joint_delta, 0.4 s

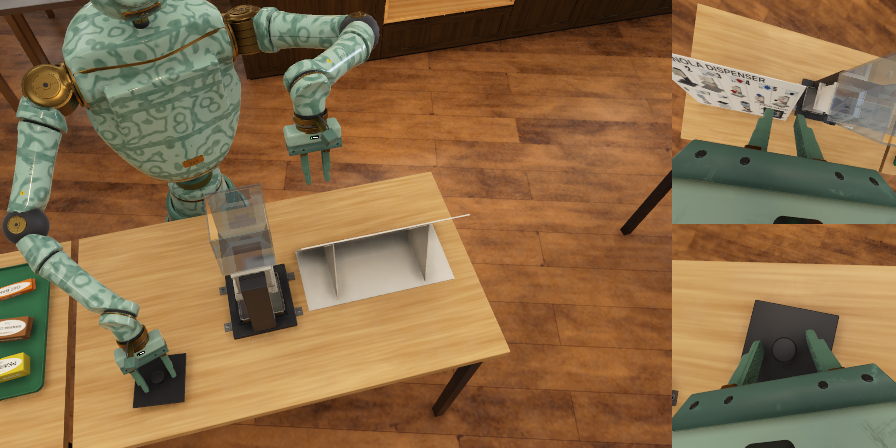R joints 60 37 -80 65 63 -49 50, 620 -297 830, 51 3 -86, 6 -100 0, 60. L joints 112 44 -86 99 127 -109 77, 524 201 1229, 32 -8 -94, -24 -97 0, 30. Torso joints 393. Base. Camera 1157 -98 2109, -48 26 -84, 47 88 1

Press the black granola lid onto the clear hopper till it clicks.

R507506493510504495507461 L500500500499500500500500 B500500500
